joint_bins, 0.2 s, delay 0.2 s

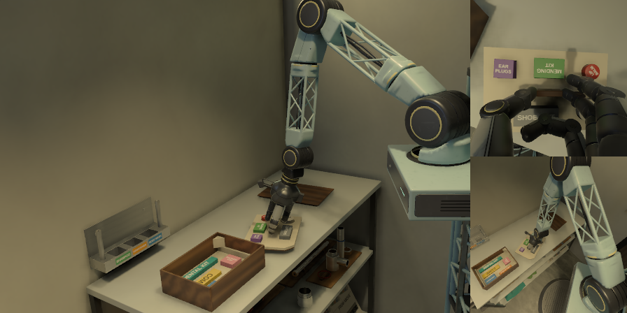R joints 46 53 11 127 -1 -17 57, 536 -289 50, 33 -7 -94, -12 -99 3, 44, tips 0 -33 176, 30 41 178, 0 34 179, -30 -25 119. Torso joints 679. Camera 395 1313 838, 16 -94 -31, -99 -14 -6

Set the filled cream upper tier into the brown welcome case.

135 115 137 130 117 143 120 49 128 128 128 128 128 128 128 128 128 128 128 128 128
